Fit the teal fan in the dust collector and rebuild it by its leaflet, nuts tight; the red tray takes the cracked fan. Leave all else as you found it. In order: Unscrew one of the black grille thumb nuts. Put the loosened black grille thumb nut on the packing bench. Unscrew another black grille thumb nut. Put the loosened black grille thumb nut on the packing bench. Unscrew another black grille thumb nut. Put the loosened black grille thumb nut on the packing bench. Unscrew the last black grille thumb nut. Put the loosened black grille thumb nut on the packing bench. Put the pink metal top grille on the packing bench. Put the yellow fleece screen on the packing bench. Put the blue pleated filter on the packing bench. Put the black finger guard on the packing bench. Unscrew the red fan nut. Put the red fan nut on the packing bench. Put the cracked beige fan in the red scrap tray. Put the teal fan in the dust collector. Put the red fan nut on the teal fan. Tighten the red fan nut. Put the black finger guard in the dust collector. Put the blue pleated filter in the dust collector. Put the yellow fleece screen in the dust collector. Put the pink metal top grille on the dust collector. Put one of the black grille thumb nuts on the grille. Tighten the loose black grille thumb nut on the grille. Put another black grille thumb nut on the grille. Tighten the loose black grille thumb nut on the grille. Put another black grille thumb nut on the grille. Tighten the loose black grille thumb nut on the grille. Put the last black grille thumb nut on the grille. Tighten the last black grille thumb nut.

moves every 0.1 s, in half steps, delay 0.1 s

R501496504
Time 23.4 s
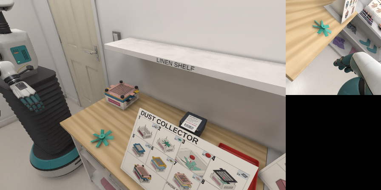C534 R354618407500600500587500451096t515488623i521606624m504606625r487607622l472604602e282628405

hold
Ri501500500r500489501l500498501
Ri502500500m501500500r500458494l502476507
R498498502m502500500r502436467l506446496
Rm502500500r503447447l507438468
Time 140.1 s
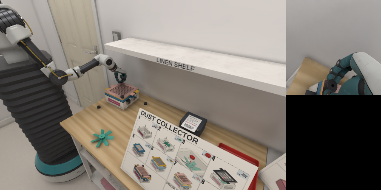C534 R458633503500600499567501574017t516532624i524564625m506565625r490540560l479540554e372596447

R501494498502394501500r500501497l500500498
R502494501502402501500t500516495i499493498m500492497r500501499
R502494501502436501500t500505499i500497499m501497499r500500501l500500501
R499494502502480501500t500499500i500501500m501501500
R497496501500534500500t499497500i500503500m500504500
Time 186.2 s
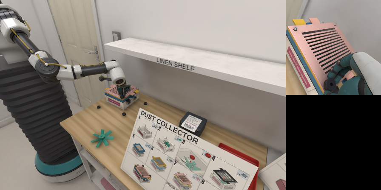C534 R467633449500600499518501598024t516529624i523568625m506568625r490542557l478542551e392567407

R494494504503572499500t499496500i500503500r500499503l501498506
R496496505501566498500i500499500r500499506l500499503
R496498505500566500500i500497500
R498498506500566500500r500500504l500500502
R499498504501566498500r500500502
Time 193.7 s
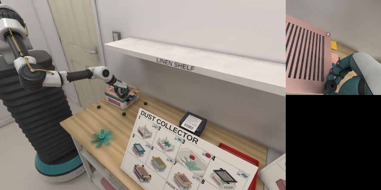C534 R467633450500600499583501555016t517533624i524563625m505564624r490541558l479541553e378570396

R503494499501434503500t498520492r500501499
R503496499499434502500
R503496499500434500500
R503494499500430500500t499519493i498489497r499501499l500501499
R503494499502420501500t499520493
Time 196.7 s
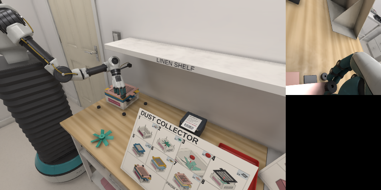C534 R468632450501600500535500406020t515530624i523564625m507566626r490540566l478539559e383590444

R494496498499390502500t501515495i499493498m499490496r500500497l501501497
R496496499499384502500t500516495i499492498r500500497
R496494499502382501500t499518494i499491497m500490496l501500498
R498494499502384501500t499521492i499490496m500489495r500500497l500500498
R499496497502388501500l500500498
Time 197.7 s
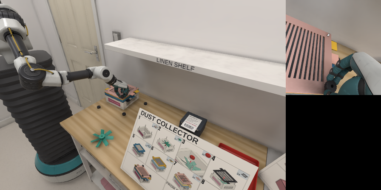C534 R467632450500600499586501551016t517532624i524562625m506564626r490541558l478541552e379569395

R501496498499434502500t498519494i499491497m500489496
R503496497501434503500t498517494i499492497m500490496
R503496497502434501500t498516494r499501499
R503496497500428500500t498515495i498493498m499491497
R503496497500420500500r500501499
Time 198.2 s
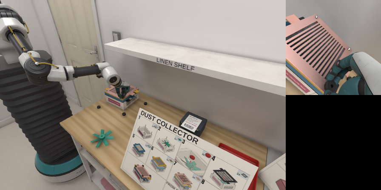C534 R467632449500600499538501592016t516532624i524562625m507564626r490542556l478542551e386564398

R503494499501420503500t498512496i499494498m500492497
R502494501502446501500t499504499i500497499m500497499
R501496503500476500500t500499500i501500500m501501500r500499500
Rt499497500i500503500m500503500
Rt499495500i500505500m500505500
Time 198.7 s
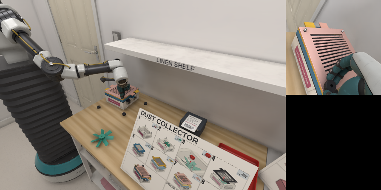C534 R467632449500600500493500600019t517530624i525564625m507565626r490542556l478542550e395568412

Rt498494500i499506500m500506499r500499502l501498502
Ri499505500r500499506l501498505
R497494501i499502500m500502499r500499505
R497494501500518500500l500499503
R496496499500550500500m500499500r500500505l500499504
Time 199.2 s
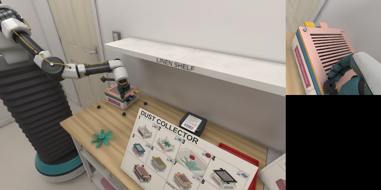C534 R468632449500600500494500600031t515524624i523570625m507571625r490540561l479540555e395568413

R494498498500574500500
R494496500501578498500l500500504
R495496502501572498500l500500502
R496496505501568498500
R498496506500566500500
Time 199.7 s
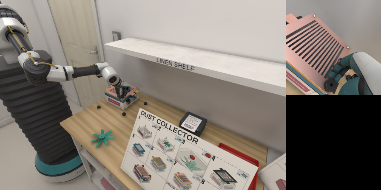C534 R467632449499600499552501585031t515524624i523570625m507570625r490540566l478539560e386564397

R498496506500566500500
R499498504501568498500
R499498504501568498500
R497498503500578500500
R499496504500590500500
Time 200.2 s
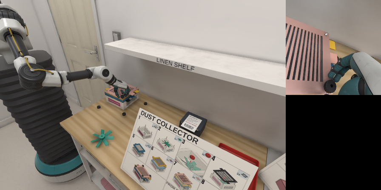C534 R467632449499600500591500542031t515524624i523570625m507570625r490540566l478539560e378570395

R499498504498602499500
R500498504498610499500
R500498504497616501500
R500498504497616501500
R499498504497616501500t500504500i500496500m500496500
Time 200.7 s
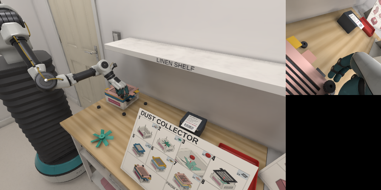C534 R467632450500600501587501452031t515524624i523570625m507570625r490540566l478539560e374588418

R499498504497614501500
R499498504497590501500m500496500
R497498503497550501500t500503500i500496500m500496500
R496498500499492502500t499503500i500496500m499500500
R496496500499434502500
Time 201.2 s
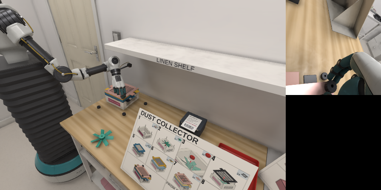C534 R467632450500600500535500406022t516528624i523565625m507566625r490540566l478539560e383590444

R494496498499398502500t499500500i501500500m500498500
R494496498500386500500t501509497i500496498m500494498r500500499l501501499
R496496499502384501500t502518494i499491497m500490496r500500497l501500497
R497496501502384501500t502523491i498489496m499489495
R499496502502386501500t501521492i498489497r500500497l501500497
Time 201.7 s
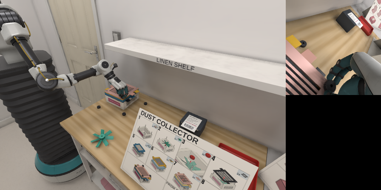C534 R467632450499600499595501469017t516531623i524564625m506563624r490540564l479539558e374589419

R499494502502392501500t501521493r500500497l501500497
R499494502503400499500i498488497
R500494500503416499500t500520493r500500497l500500498
R500494500502428501500r500500497l500500498
R500496500502434501500
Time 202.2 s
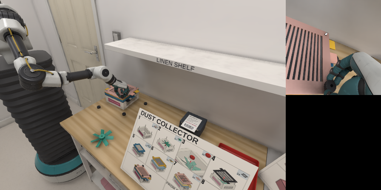C534 R467632449500600500585500552016t516532623i523564625m505563624r491540560l479539554e378570395

R500496500502436501500
R500496500500434500500t500521492m501491497r499501498l500501499
R502496501500434500500
R502496501500432500500
R502496501500424500500r500501499l500501499
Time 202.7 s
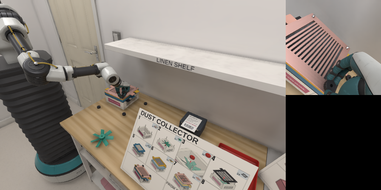C534 R467632449500600500543500590016t516532623i524563625m506563624r490541557l479540552e386564397

R502496501499416502500t500520493i498489496
R499496502499434502500t500509497i499494498m500495498
R499494504500464500500t500499500i500499500m499500500r500499500l500499501
R497496501498510499500t500498500i500502500m500503500
R498496499497552501500t499496500i500505500m500505500
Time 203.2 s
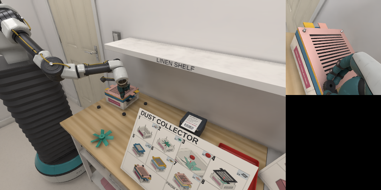C534 R467632449500600501494499600018t517531624i524564625m506563625r490541556l478541551e395568412

R496496499497576501500t498496500i500506500m500506500r500499502l501500502
R494496500500578500500t498495501i500505500r500501505
R495498502501572498500i500502500r500501505l501499505
R496498505501568498500m500501501r500499504
R496496505500566500500r500498503l500500502
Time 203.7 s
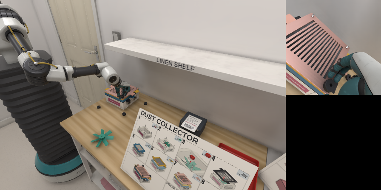C534 R467632449500600500553501585031t515524625i524570625m506569625r490541562l479539556e386564397

R496498505500566500500r500499503l500500502
R499498504501566498500
R499498504501568498500
R497498503498578499500r500501501l500500502
R499496504498590499500r500501501
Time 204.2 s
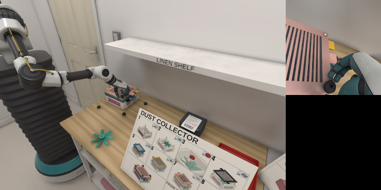C534 R467632450500600500592500540031t515524625i524570625m506570626r490540565l479539558e378570395

R499498504498604499500
R500498504500612500500
R500498504499614502500
R500498504497616501500t500502500i500499500m500498500
R499500504497616501500t500506500i500495500m500494500
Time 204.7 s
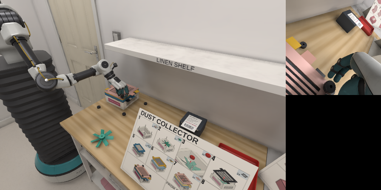C534 R467632450500600501586501450031t515524625i524570625m506570626r490540566l478539560e374589418

R499500504497614501500
R499498504497588501500t500506500i500495500m500494500
R497496503497544503500t500502500i500499500m500499500
R495496502499484504500t501510497i499496499m500494498r500500499l500500498
R494496500501430503500t502518493i499492497m500490495r500500497l501500497
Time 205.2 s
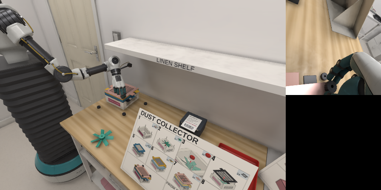C534 R468632450500600500535500406021t515530625i524565625m506566626r490540566l478539560e383589444

R494496498502396501500t502515495i499493498m500490496
R496496499500384500500t500514495r500500497l501501497
R496494499501384498500t499517494i499493498m499491496r500500497
R498494499503384499500t499520493i499492498m499490496l501500498
R498496499502386501500t499522492i498491497m499489495r500500497l500500498
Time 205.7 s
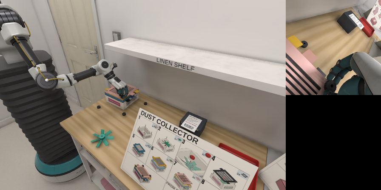C534 R467632450500600500596500471016t517532624i524563625m506564625r490540562l479540556e374589419

R500494500500394500500l500500498
R501494498502402501500t499523491i498489496m500488495r500500497l500500498
R501494498502416501500l500501498
R503494499502428501500
R503494499500434500500t498523492r499501498
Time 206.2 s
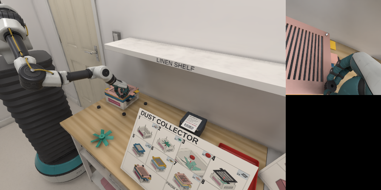C534 R467632450499600499585501553016t517532624i523563625m505564625r491540558l479540552e378570395

R503494499500436500500
R503496499502434501500t498523491i499490497l500501499
R503494499502434501500t498522492m500489496r500502499
R503494499502430501500t498521492i499491497
R504496500500424500500t497519493m500490496
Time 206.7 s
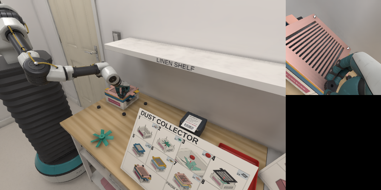C534 R467632449499600499541501591016t516533624i524563625m506564625r490542556l478542551e386564397

R504494500500418500500t497517494i498492498m500491497
R503494503502436501500t498508498i499496499m500496499
R501494503502466501500t500499500i499500500m500501500
R501494503t500498500i500502500m500503500
Rt499496500i500504500m500505500
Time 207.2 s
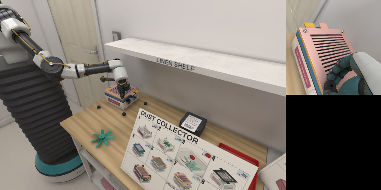C534 R467632449500600500493500600019t517531624i524564625m506565626r490543556l478542551e395568412

Rt499493500i500506500m500505500r500499502l500499501
Rt498493500i500507500m500503500r500499504l500499503
Rt499496500i500503500r500497505l500499503
Ri500499500r500499506l501498506
Ri500498500l500499503
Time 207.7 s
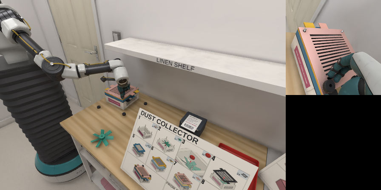C534 R468632449500600500493500600032t515524624i524572625m506570626r490540560l478540554e396568413

R496496500r500500504l500500503
Rl500500502
R496496500r500500502
hold
Rl501500501
hold
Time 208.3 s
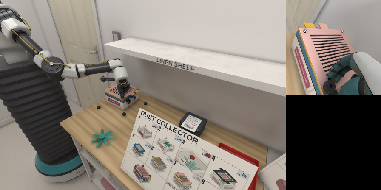C534 R467632449500600500493500600031t515524624i524570625m506570626r490540566l478539559e395568412

R497496501500510500500
R498498499498542499500
R497500497498570499500
R494498498501580498500
R495496502501574498500
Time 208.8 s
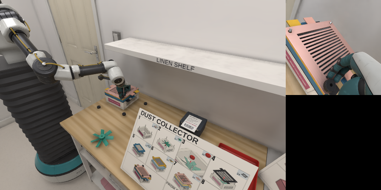C534 R467632449499600499526501597031t515524624i524570625m506570626r490540566l479539559e391566404

R496496505501568498500
R497498503501564498500
R497498503501564498500
R496498505503566499500
R498496506501566498500
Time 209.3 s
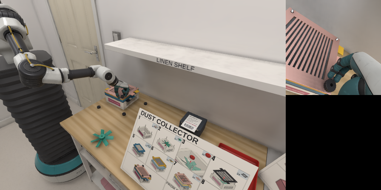C534 R467632449500600500576500565031t515524624i524570625m506570626r490540566l479539559e382565394

R499498504500572500500
R499498504500586500500
R499498504500598500500
R500496504498606499500
R500498504498612499500
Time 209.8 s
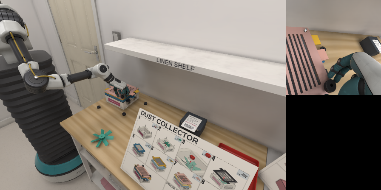C534 R467632449500600501600500497031t515524624i524570625m506570626r490540566l479539559e374579403

R500498504497616501500
R499498504499616502500t500505500i500496500m501494500
R500498504499614502500
R499498504497604501500i500496500m500494500
R499496504497566501500t499504500i500496500m500496499
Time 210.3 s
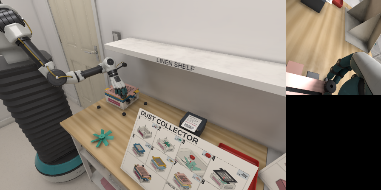C534 R467632450501600501551501414023t516528624i524566625m507565626r490540566l479539559e378591435

R497498503499518502500t500502500i499499500m500497499
R496498500499456502500t501511497i499496499m500493497r500500498l500500499
R494496498499410502500t502519493i498492497m499489495r500500497l500500497
R494494498500388500500t501520493i499491497m499488495
R496494499500384500500t500520492i499491497m499488495r500500497
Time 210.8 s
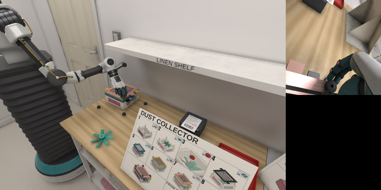C534 R467632450500600500569500428017t517532624i523563625m506564625r490540564l479539557e378591435

R498494499500384500500t499520492r500500497l501501498
R498492499500386500500l501501498
R498492499502388501500t498520492r500500497l501501498
R498494499502394501500t498520493i498491497l500500498
R501494498502408501500r500501497l500500498
